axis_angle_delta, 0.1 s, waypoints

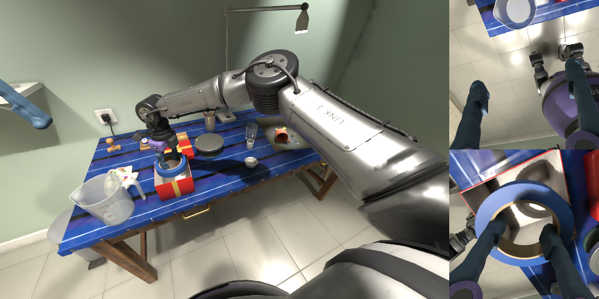R 563 -5 132, 0 0 -100, 77 -64 0, 45. L 430 210 407, 0 0 -100, 0 -100 0, 100. Camera 119 -33 524, 71 -30 -64, -39 -92 0

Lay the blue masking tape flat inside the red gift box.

right position: 0.1 0.2 -0.1; rotation: 0.31 -0.95 -0.01 0.3; gripper: 4.9
left position: 0.0 0.0 0.0
